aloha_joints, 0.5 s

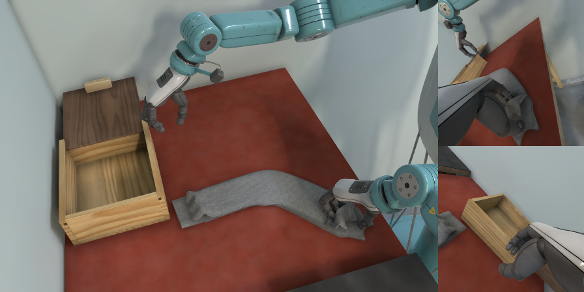R joints 79 16 -43 51 40 -69 12, 727 -201 933, 0 0 -100, 99 16 0, 31, tips 15 24 124, 21 70 126, 4 69 125. L joints 71 47 -87 129 41 -59 40, 404 79 837, 0 0 -100, -66 75 0, 42, tips 15 -18 124, 21 -75 125, 4 -75 125. Torso joints 259. Base. Camera 696 521 1575, -7 -69 -72, -98 19 -9
[1.244, 0.813, -1.512, 2.251, 0.715, -1.023, 0.704, 0.43, 0.015, -0.018, 0.124, 0.021, -0.075, 0.125, 0.004, -0.075, 0.125, 1.375, 0.286, -0.746, 0.896, 0.700, -1.212, 0.202, 0.32, 0.015, 0.024, 0.124, 0.021, 0.070, 0.126, 0.004, 0.069, 0.125, 0.259, 0.000, 0.000, 0.000]

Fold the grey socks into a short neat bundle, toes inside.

[1.229, 0.811, -1.514, 2.248, 0.693, -1.024, 0.716, 0.35, 0.015, -0.022, 0.125, 0.022, -0.071, 0.126, 0.004, -0.071, 0.125, 1.375, 0.285, -0.746, 0.894, 0.700, -1.212, 0.202, 0.32, 0.015, 0.024, 0.124, 0.021, 0.070, 0.125, 0.004, 0.070, 0.125, 0.259, 0.000, 0.000, 0.000]
